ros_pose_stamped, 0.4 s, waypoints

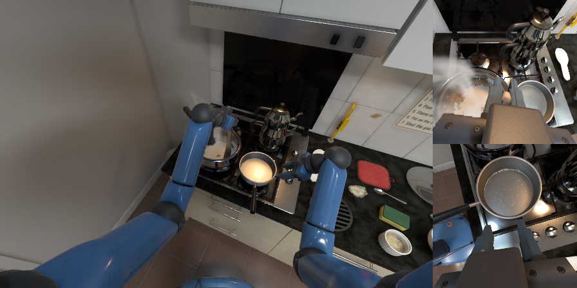R 528 -281 234, 31 42 -85, 85 -52 6, 42. L 686 -67 367, 58 -48 -66, -64 -77 0, 14. Base. Head 0 50. Camera 108 0 911, 64 0 -77, 0 -100 0
right_pose: {position: {x: 0.5283, y: -0.2808, z: 0.2343}, orientation: {x: -0.836, y: -0.477, z: -0.250, w: 0.108}}
right_gripper: {position: 0.0425}
left_pose: {position: {x: 0.6858, y: -0.0667, z: 0.3672}, orientation: {x: 0.857, y: -0.307, z: 0.388, w: 0.141}}
left_gripper: {position: 0.0137}
base: {forward: 0.0000, left: 0.0000, turn_left: 0.000}
head: {pan: 0.001, tilt: 0.872}

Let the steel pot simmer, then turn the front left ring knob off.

right_pose: {position: {x: 0.5378, y: -0.2959, z: 0.2206}, orientation: {x: -0.782, y: -0.582, z: -0.205, w: 0.090}}
left_pose: {position: {x: 0.7338, y: -0.0726, z: 0.3668}, orientation: {x: 0.857, y: -0.307, z: 0.388, w: 0.141}}
left_gripper: {position: 0.0002}
base: {forward: -0.0002, left: 0.0003, turn_left: 0.000}
head: {pan: 0.004, tilt: 0.871}
